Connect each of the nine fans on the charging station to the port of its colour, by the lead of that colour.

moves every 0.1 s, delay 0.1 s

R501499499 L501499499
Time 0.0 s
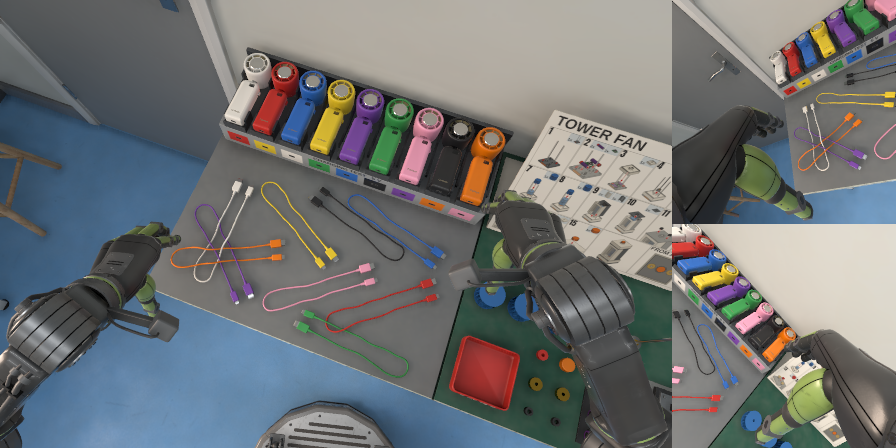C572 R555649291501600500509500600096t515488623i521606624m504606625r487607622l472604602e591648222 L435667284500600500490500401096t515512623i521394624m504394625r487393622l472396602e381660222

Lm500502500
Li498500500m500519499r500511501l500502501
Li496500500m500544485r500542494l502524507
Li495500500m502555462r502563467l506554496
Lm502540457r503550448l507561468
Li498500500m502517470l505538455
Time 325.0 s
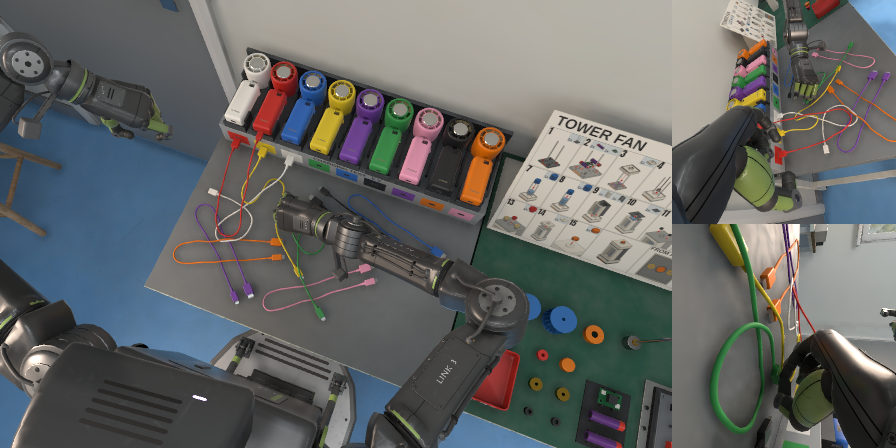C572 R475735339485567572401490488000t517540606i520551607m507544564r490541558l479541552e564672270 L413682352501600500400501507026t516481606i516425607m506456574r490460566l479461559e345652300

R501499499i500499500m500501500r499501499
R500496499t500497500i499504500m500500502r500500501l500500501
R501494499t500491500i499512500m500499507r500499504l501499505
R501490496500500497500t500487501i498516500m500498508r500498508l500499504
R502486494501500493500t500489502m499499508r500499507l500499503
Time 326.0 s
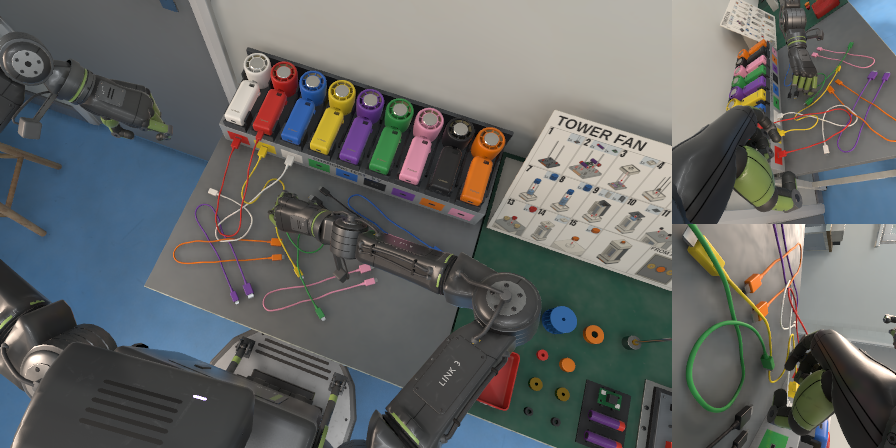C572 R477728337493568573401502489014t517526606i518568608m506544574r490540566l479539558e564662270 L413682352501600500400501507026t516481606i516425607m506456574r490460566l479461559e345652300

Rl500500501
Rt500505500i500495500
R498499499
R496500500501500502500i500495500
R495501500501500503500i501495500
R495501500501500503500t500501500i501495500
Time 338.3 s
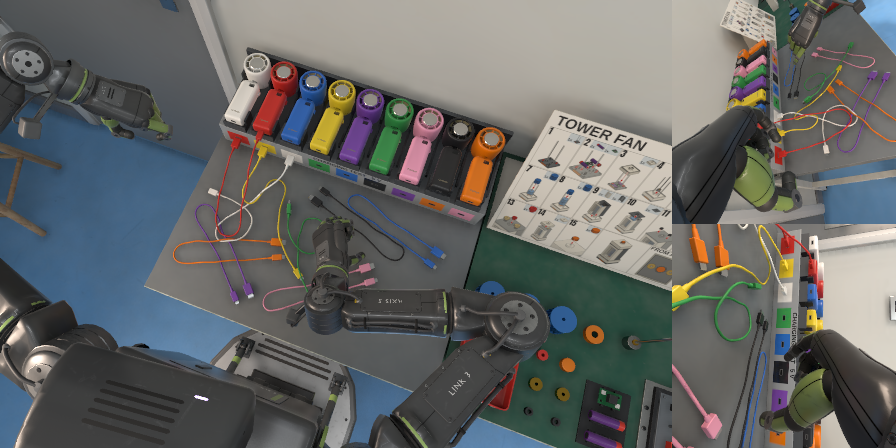C572 R510719312558572538456488589050t515502625i515591625m506544574r490540566l479539560e568675266 L413682352501600500400501507026t516481606i516425607m506456574r490460566l479461559e346653300

R512510489502514499500
R506505494501507499500e495504504
hold
hold
R500500499500500500500
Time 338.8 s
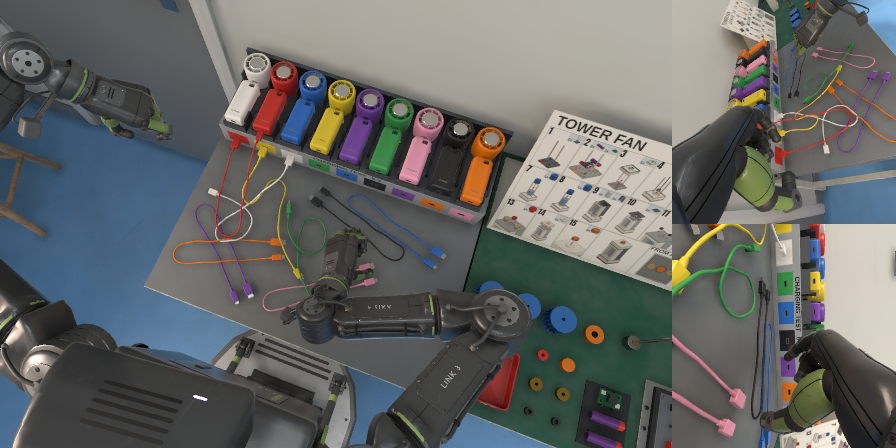C572 R514723309564571529472486595050t515502624i515591625m506544574r490540566l479539560e566678267 L413682352501600500400501507026t516481606i516425607m506456574r490460566l479461559e345652300

R500501499
R501510500500500499500
R502520502500499498500
R502523501
R502519499
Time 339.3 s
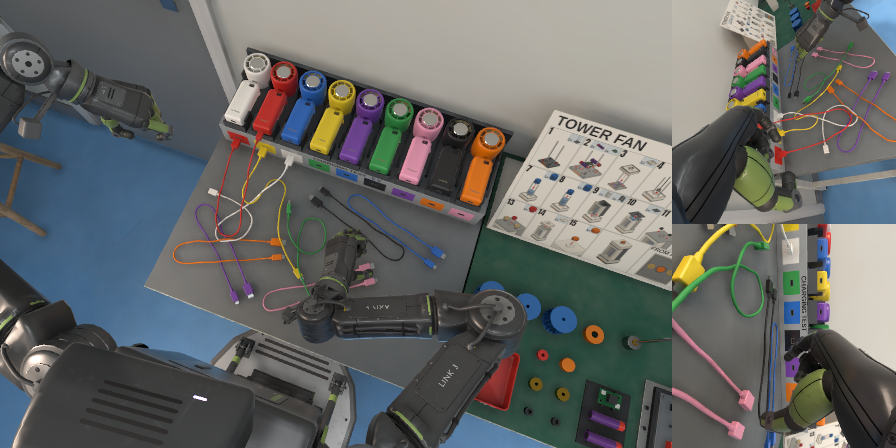C572 R515729309566569530471487595050t515502624i515591625m506544574r490540566l479539560e565682267 L413682352501600500400501507026t516481606i516425607m506456574r490460566l479461559e345652300

R503511491
R505504484e504502495
R506501480e506500494
R506500482t502501499i499497497e505501494
R504495489t503507493i500487483
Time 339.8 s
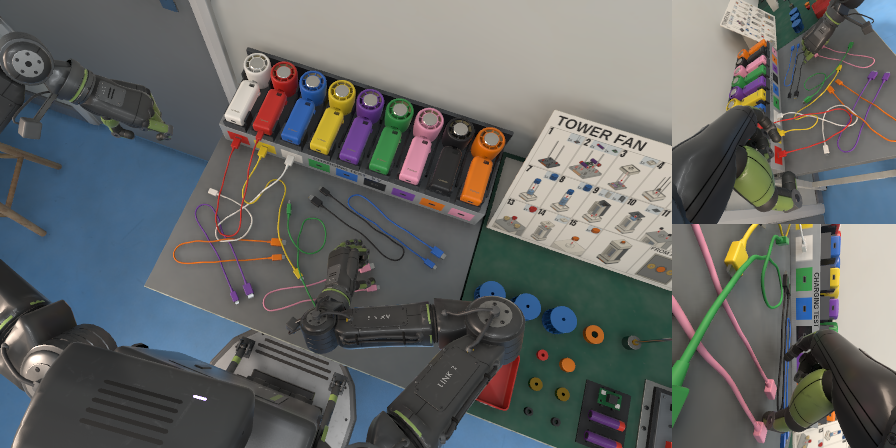C572 R516733303565569530471486595048t513504624i515591625m506544574r490540566l479539560e567684264 L413682352501600500400501507026t516481606i516425607m506456574r490460566l479461559e345652300

R502491496499500499500t503511484i501488483
R500494501495500498500t501509484i501491488
R500501503492500498500t501509489i502491497
R500504504491500498500t501510496i501495500
R500504503492500498500t501510499i501495500
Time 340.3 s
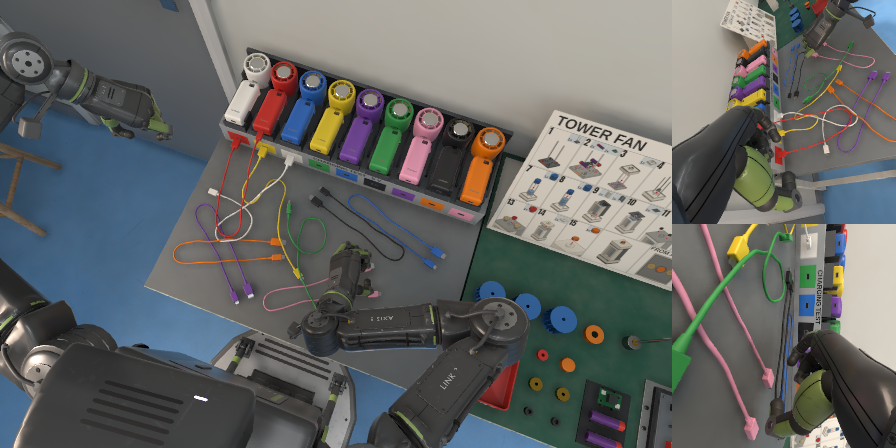C572 R517732302567570524471496596024t517518607i517572608m506544574r490540566l479539560e567682265 L413682352501600500400501507026t516481606i516425607m506456574r490460566l479461559e345652300

R500502501495500498500t500502500i500496500
Rt500499500
Rt500499500
Rt500500499
R501500499t500503499i501497499m500500499r500500499l500500499
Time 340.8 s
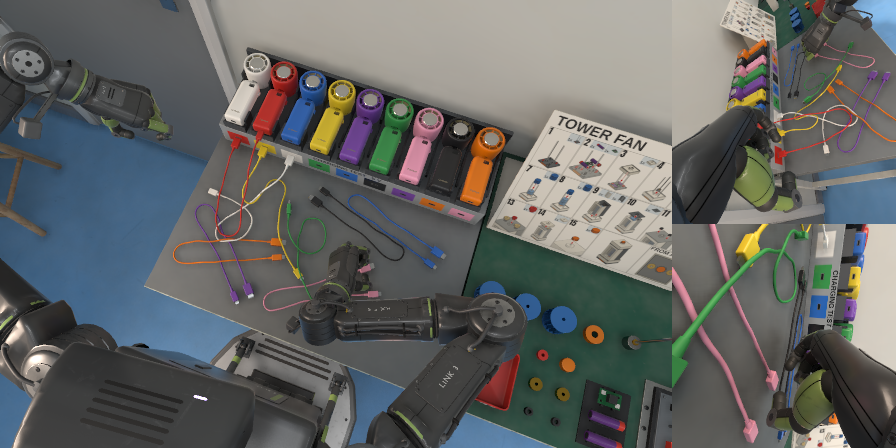C572 R517733303569570520471502596017t517524607i517567608m506544574r490540566l479539560e566682266 L413682352501600500400501507026t516481606i516425607m506456574r490460566l479461559e345652300

R502505498501500500500t500502499i500498499m501500500r500499500l501500500
R503510497t500505499i500496498m500500498r500500498l500500499
R503511498t500501500i499502500m500500501r500500501l500500501
R503509499
hold
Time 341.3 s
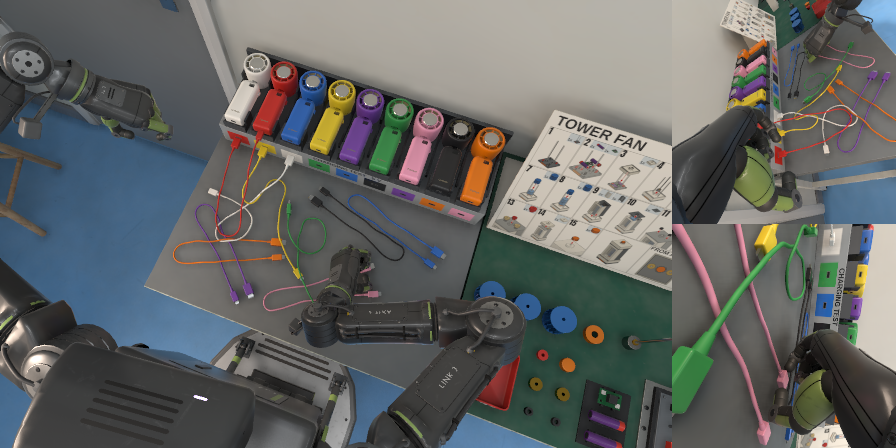C572 R518737303569569520471501596012t517527606i518565606m506543574r490540566l479539560e566684265 L413682352501600500400501507026t516481606i516425607m506456574r490460566l479461559e345652300

R501503499
Rt501504501i500497502e498498502
hold
Ri500497502
Rt501503500i500496501
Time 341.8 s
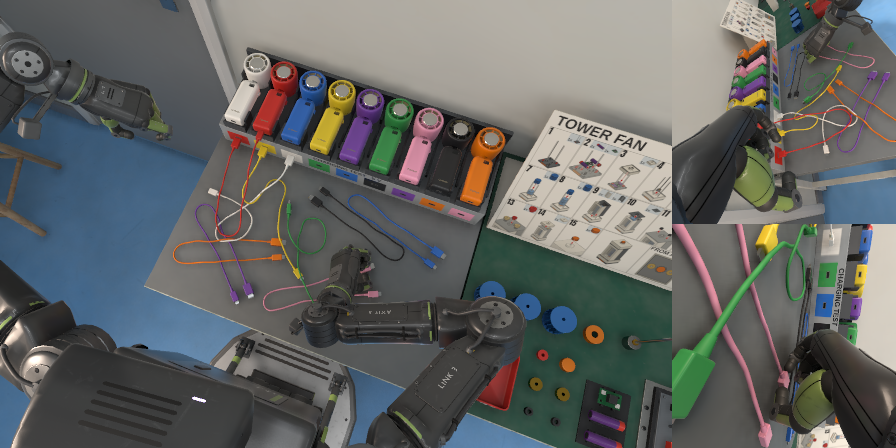C572 R518737303569570521471501596009t517530606i518564607m506543574r490540566l479539560e566683265 L413682352501600500400501507026t516481606i516425607m506456574r490460566l479461559e345652300

Ri500496501
Rt501503500i501495500
Rt501503500
Rt501500500i500499500
Rt501502499i501497499m500500499r500500499l500500499
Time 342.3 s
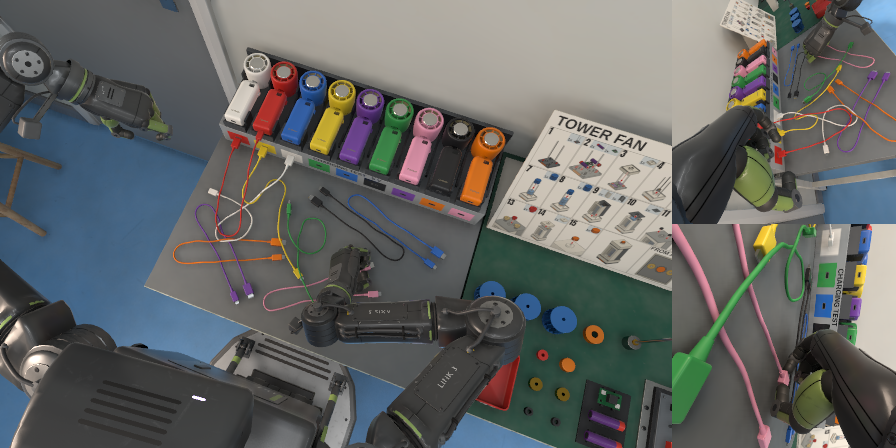C572 R518737303569570521471500596005t517533606i518562607m506543574r490540566l479539560e566683265 L413682352501600500400501507026t516481606i516425607m506456574r490460566l479461559e345652300

Rt501505497i501493497m500500497r500500497l501500497
Rt502507496i502491496
Rt501506497m500500497r500500497l501501497
R501498496t501507497m500500497r500500497l501500497
R501490496i501491497m500500497r500500497l500500498
